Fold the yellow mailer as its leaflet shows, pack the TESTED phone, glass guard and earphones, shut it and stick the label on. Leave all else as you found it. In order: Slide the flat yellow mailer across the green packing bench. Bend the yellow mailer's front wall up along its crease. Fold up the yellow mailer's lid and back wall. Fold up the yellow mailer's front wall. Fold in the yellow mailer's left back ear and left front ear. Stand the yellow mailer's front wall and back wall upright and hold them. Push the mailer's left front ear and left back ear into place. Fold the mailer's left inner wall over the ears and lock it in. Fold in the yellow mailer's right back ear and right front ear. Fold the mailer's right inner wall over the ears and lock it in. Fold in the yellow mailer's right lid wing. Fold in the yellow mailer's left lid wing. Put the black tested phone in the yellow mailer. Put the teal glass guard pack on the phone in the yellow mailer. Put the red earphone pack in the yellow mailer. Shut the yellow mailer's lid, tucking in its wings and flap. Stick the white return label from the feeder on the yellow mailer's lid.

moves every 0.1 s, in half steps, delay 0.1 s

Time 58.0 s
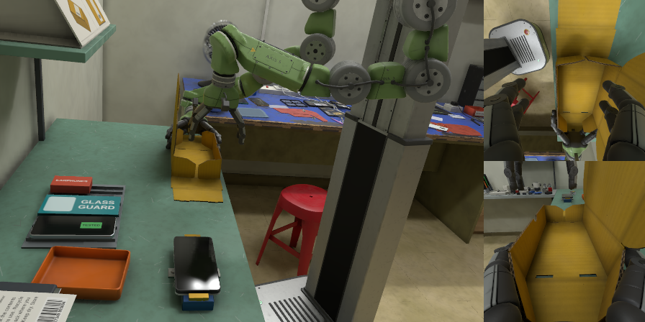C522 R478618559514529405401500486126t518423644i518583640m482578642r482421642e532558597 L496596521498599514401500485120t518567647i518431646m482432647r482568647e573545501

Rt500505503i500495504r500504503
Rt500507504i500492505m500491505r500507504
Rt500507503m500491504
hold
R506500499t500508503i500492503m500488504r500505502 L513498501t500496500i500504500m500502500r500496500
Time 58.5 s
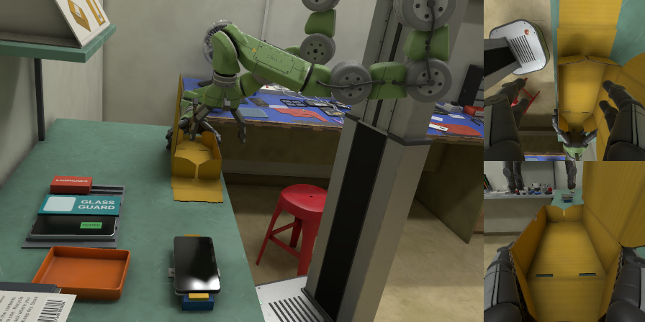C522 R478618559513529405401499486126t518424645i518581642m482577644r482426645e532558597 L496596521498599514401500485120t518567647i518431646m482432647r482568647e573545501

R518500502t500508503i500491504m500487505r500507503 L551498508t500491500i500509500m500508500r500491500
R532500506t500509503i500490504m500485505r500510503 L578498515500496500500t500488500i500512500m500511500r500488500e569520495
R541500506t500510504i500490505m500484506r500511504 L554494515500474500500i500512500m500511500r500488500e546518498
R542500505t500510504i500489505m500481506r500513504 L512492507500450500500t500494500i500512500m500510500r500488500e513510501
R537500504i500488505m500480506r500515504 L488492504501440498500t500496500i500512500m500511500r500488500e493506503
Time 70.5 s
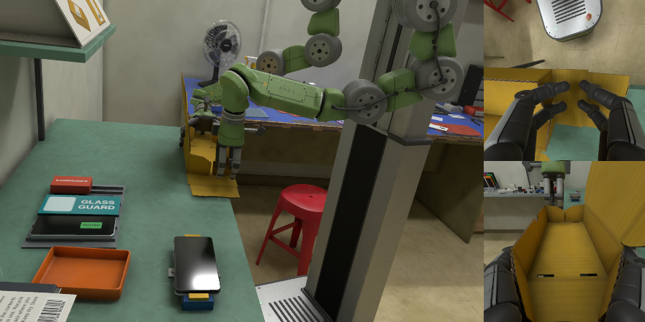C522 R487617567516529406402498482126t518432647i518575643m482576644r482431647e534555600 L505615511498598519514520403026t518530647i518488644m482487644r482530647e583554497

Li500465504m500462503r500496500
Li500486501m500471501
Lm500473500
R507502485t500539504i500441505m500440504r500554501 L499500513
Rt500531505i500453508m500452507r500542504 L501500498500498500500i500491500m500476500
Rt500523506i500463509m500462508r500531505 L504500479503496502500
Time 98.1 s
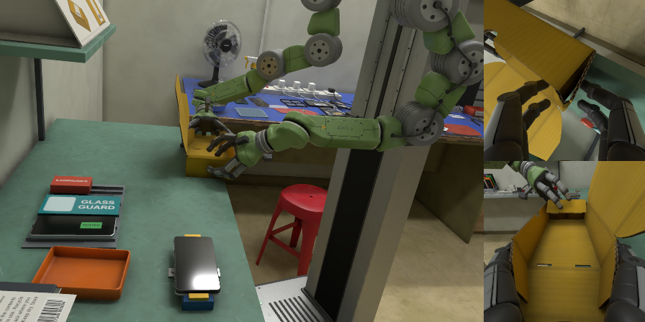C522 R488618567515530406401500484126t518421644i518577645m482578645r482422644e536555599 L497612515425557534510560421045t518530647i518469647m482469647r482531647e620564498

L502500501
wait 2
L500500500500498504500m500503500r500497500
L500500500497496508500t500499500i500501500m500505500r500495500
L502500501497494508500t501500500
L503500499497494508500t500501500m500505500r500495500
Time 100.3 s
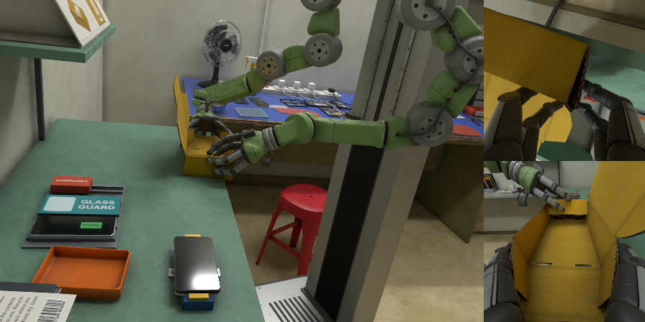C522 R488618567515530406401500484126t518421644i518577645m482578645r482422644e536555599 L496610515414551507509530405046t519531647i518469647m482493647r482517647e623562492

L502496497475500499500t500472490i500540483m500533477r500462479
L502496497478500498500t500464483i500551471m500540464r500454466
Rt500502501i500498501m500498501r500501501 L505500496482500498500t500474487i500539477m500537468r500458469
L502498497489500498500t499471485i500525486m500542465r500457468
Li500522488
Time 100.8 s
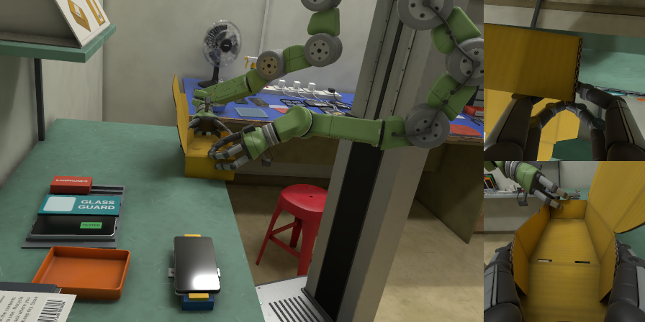C522 R488618567515530406401500484126t518422644i518577645m482577645r482422644e536555599 L497610514414552498509512401004t519516642i518496638m482498643r482508644e622562491

Li500523487m500543465r500457468
Lt500473485i500525485m500544463r500457466
Lt500472484i500526484m500545462
hold
L502502501
L502506501
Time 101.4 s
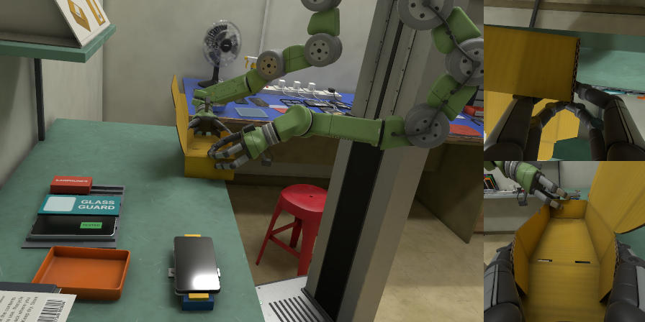C522 R488618567515530406401500484126t518423645i518577645m482576645r482422645e535555599 L497610514415552498509511401003t519514643i518496640m482497645r482506645e622562491

L500510500
L500516500
L500520500
L500524500
L500528500t500473485i500528481r500456465
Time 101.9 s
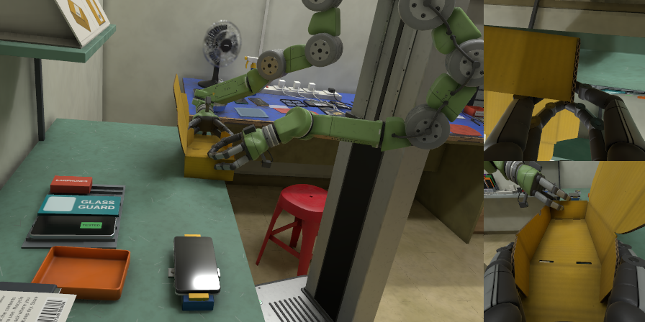C522 R489618567515530406401500484126t518423645i518578644m482576645r482423645e535555599 L497610514414550498509512401003t518515643i518496640m482497645r482506645e622563491

L501530498
hold
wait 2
L501532498
L501536498
L501540498
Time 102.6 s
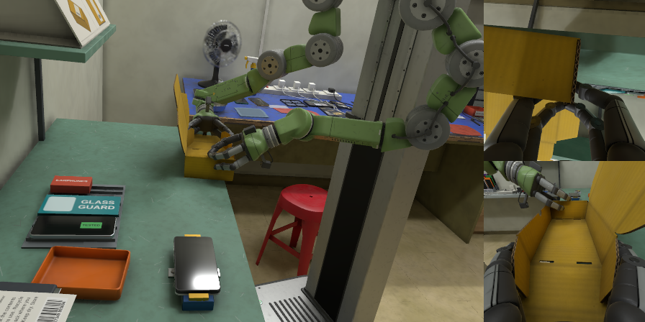C522 R489618567515530406401500484126t518423645i518579644m482576645r482423645e535555599 L497610514413549498509512401003t518515643i518496640m482497645r482506645e622563491

L501544498
hold
hold
hold
L501542498502500485500
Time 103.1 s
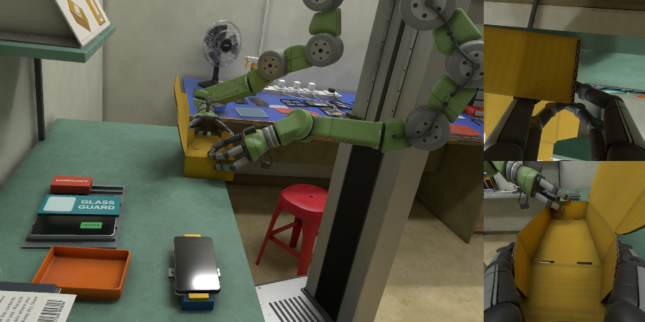C522 R489618567515530406401500484126t518423645i518579644m482576645r482423645e535555599 L497610514413549498509512401003t518515643i518496640m482497645r482506645e621564491

L501542498504500479500
L502540497503502476500
L502540497502502473500
L504540498502502473500
L504540498502502473500
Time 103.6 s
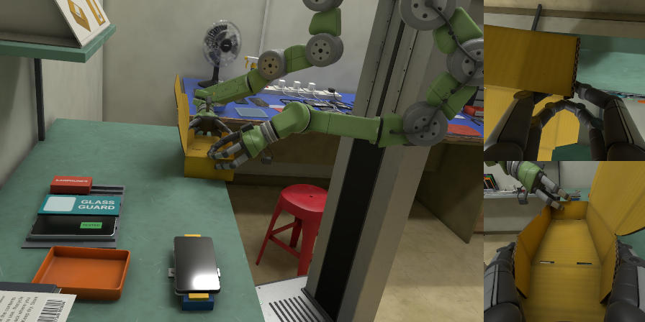C522 R489618567515530406401500484126t518423645i518579644m482576645r482423645e535555599 L497610514419558499509512401003t519515644i518496641m482497645r482506644e619561492

L504542498502502478500i500529478m500546462r500457466
hold
hold
hold
L504530500t500479489i500523484m500538473r500466478
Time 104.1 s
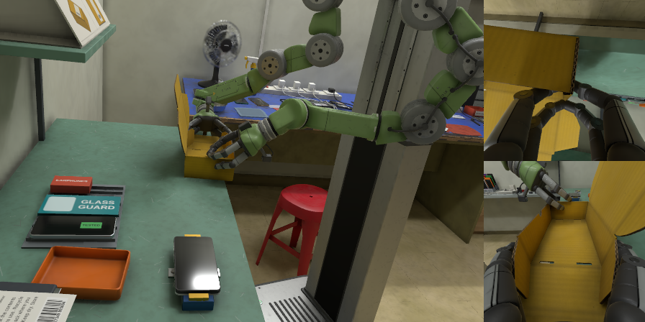C522 R489618567515530406401499484126t518423645i518579644m482576645r482423645e535555599 L496610514421561500509512401003t518514644i518495642m482497645r482505643e619561493

L503520499t500493497i500509495m500515493r500487494
L503508499t500501500i500499500m500500501r500500501
L503500499t500501500i500499500m500499500r500501500
L503498499t500502500i500499500m500500499r500502501
L502498501501500491500t500502500i500499500m500500499r500503501
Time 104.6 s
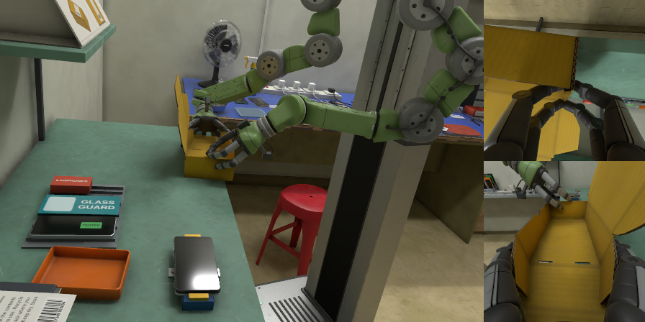C522 R488618567515530406401500484126t518423645i518576645m482576645r482423645e536555599 L497610514424565500510512401009t518517645i518492642m482493647r482506643e618560493

L500488500500502477500t500506500i500493501m500495499r500509501
L498480499499502460500t500515501i500483502m500483499r500523502
L496476500498504450500t500518502i500478503m500475500r500526502
L497478501497504449500t500513502i500481503r500519502
L498478499497504449500t500505501
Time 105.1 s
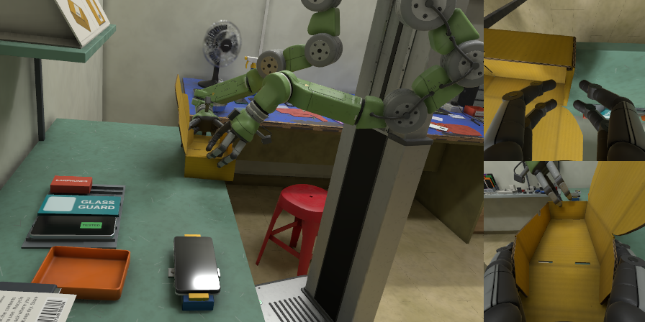C522 R488618567515530406401500484126t518423645i518576645m482576645r482423645e536555599 L497606514446584501511508401041t518533646i518476645m482476646r482527646e608556496

L498482499497504449500t500499500
L499482497497504449500t500497500
L499484497497504451500t500498500i500498500
L501488498497502470500
hold
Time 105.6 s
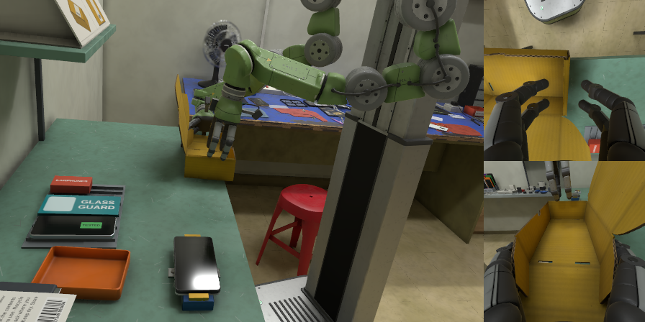C522 R488618567515530406401500484126t518423645i518576645m482576645r482423645e536555599 L497603514488599499509500400050t518533647i518467646m482467647r482532646e580546501

L506500499501500498500
hold
L503500499500500500500
hold
Lt500497500i500502500m500503500r500497500
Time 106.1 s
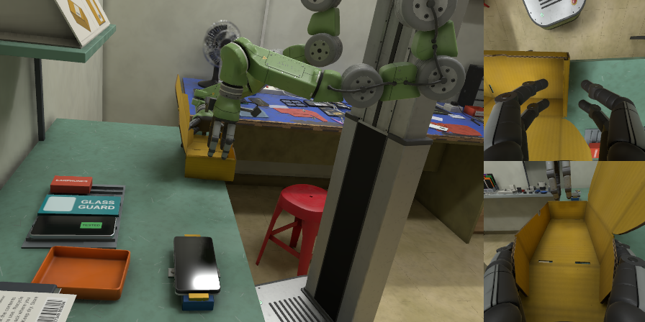C522 R488618567515530406401500484126t518423645i518576645m482576645r482423645e536555599 L497603514489599499509500400050t518533647i518467646m482467647r482532646e580545501

L501500498501500498500t500495500i500504500m500505500r500495500
L501502498499500497500
L502502497499500497500t500495500i500504500m500505500r500495500
Ri500498501m500499500r500501500 L501502498500500496500t500495500i500504500m500505500r500495500
L499502497t500495500i500504500m500505500r500495500
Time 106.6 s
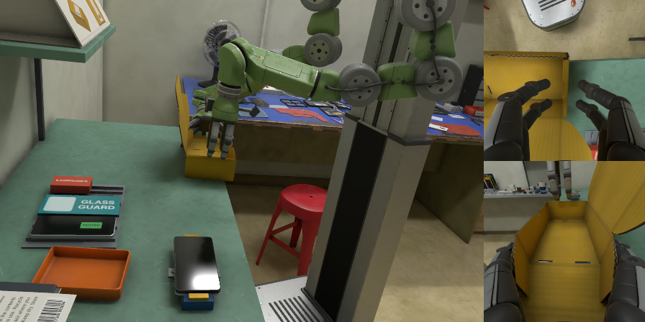C522 R488618567515530406401500484126t518423645i518576645m482576645r482423645e536555599 L497603513492600499509500400039t518526647i518471646m482473647r482526646e578545501

L499502497500500496500t500495500i500504500m500505500r500495500
L501502498t500495500i500504500m500505500r500495500
L501500498502500497500t500495500i500504500m500505500r500495500
L501502498500500496500t500495500i500504500m500505500r500495500
L499502497500500496500t500495500i500504500m500505500r500495500
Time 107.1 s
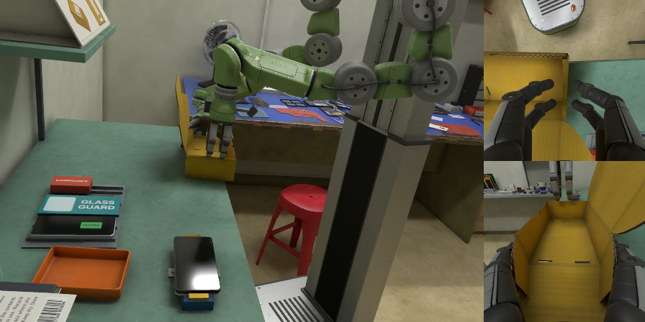C522 R488618567515530406401500484126t518422645i518575646m482575645r482424645e536555599 L496604513496600500509500400026t518519646i518477646m482481647r482519646e575544501

Lt500495500i500504500m500505500r500495500
L501502498499500497500t500495500i500504500m500505500r500495500
L501502498500500496500t500495500i500504500m500505500r500495500
L501504498t500495500i500504500m500505500r500495500
L501510498501500498500t500495500i500504500m500505500r500495500
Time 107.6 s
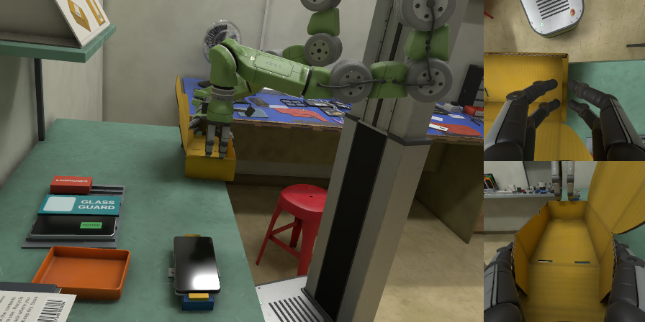C522 R488618567515530406401500484126t518422645i518575646m482575645r482424645e536555599 L496605513499600500509500400014t518512647i518482646m482487647r482513647e573544502

L501514498t500495500i500504500m500505500r500495500
L503518499t500495500i500504500m500505500r500495500
L503520499t500501500i500504500m500505500r500498500
Rt500501500 L504526500t500501500i500504500m500501499r500501500
L504530500i500504500m500501499
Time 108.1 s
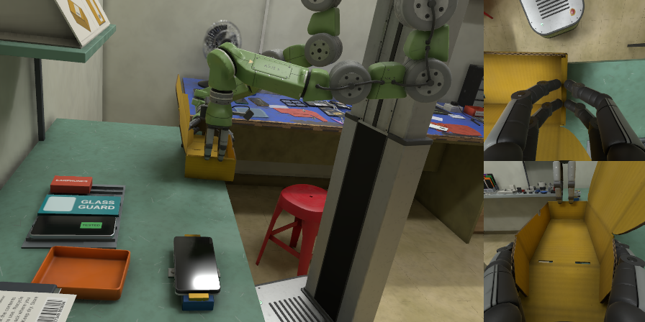C522 R489618567515530406401500484126t518423645i518576645m482575645r482424645e535555599 L496607513499600500509500400004t519508646i518488646m482490647r482508646e572545502

L506530499t500501500i500501500
Lt500495498i500508497m500512496r500491497
Lt500493497
Lt500491497i500509496m500514495r500487495
Lt500491497i500510496m500514495r500486495
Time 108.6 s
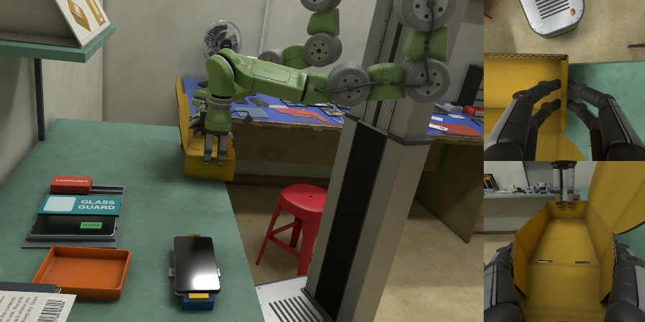C522 R488618567515530406401500484126t518423644i518576646m482575645r482424645e536555599 L496611513500600500509500400005t519510646i518489646m482489647r482510647e572546502

Rt500501501 L504504500500500500500t500490496i500511495m500516494r500485494
Lt500492497i500509496m500513495r500488495
L503504499t500498499i500503499m500504499r500496499
Lt500501500i500499500m500499500r500501500
Lt500502500i500499500m500499500r500502500
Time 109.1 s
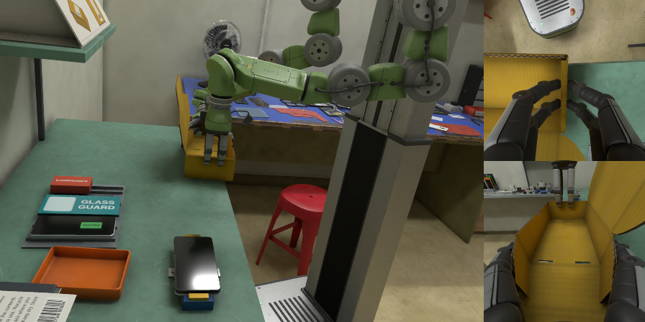C522 R488618567515530406401500484126t518423645i518576646m482575645r482424645e536555599 L496610513500600500509500400007t519510647i518488646m482488648r482511647e572546502

Lt500502500i500498500m500498500r500502500
Lt500502500i500497500m500498500r500502500
Lt500505499i500495500m500494499r500505499
Lm500495499
Lt500504500i500498500m500497499r500504500
